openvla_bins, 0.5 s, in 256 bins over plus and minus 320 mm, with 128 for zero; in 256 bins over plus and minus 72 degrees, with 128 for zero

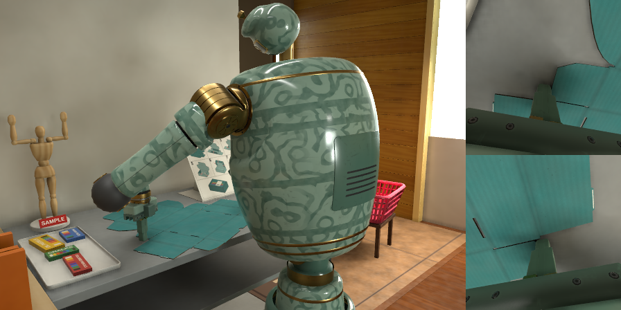R 63 205 1511, 1 98 18, 46 -16 87, 0. L -290 264 1232, 2 98 19, 45 -18 87, 0. Base. Camera 1209, -2 -98 -18

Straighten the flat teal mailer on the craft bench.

132 131 114 129 140 130 0 119 128 133 128 140 131 0 128 128 128
